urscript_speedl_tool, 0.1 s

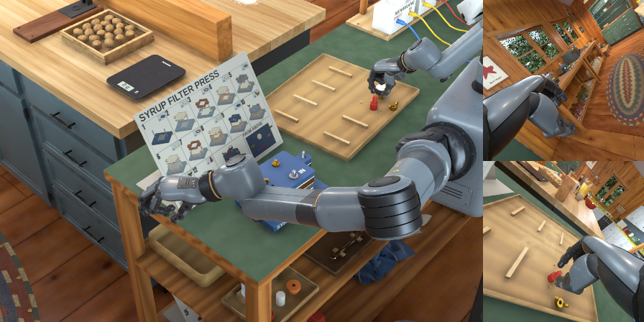R 395 1204 1731, -6 100 8, -66 -10 75, 7, tips 17 30 124, 25 63 125, 6 44 75, -13 40 67. L -198 1027 1040, -44 90 2, 89 44 -8, 46, tips 17 -15 124, 26 -78 125, 6 -78 125, -13 -40 67. Base. Camera 1294, -2 65 76, 100 3 0

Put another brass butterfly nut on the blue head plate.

speedl(in_tool([-0.095, -0.005, 0.036, 0.24, 0.01, 0.19]), a=5) # right
rq_move(236) # right
set_thumb([0.000, 0.000, 0.000]) # right
set_index([0.000, 0.000, 0.000]) # right
set_middle([0.000, 0.000, 0.000]) # right
set_ring([0.000, 0.000, 0.000]) # right
speedl(in_tool([0.000, 0.000, 0.000, 0.00, 0.00, 0.00]), a=5) # left
rq_move(132) # left
set_thumb([0.000, 0.000, 0.000]) # left
set_index([0.000, 0.000, 0.000]) # left
set_middle([0.000, 0.000, 0.000]) # left
set_ring([0.000, 0.000, 0.000]) # left
set_base([0.000, 0.000, 0.00])
